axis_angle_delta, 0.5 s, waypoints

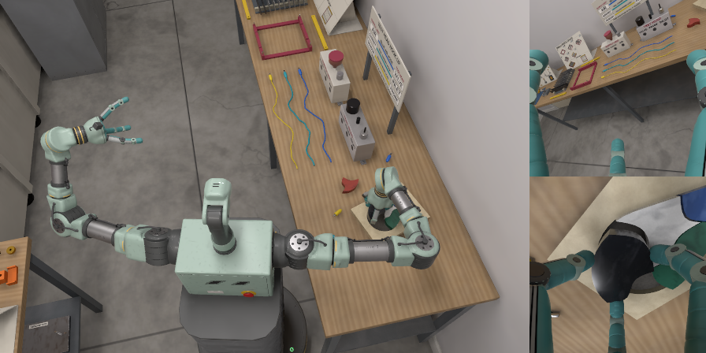R 322 -516 59, 1 0 -100, -70 -71 0, 67, tips 0 -35 146, 39 21 147, -40 22 146. L 447 363 435, 51 -82 -25, -86 -51 -7, 142, tips 0 82 147, 71 -41 147, -71 -41 147. Base. Camera -457 -197 1575, 52 7 -85, 5 -100 -5

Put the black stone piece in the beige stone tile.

right position: 0.0 0.1 -0.7; rotation: -0.67 0.24 -0.70 0.7; gripper: 5.2; thumb: 0.0 1.0 -0.3; index: -1.2 -0.9 -0.2; middle: 1.1 -0.7 -0.2
left position: 0.0 0.0 0.0; rotation: -0.51 -0.85 -0.08 0.1
base: 0.0 0.0 0.0
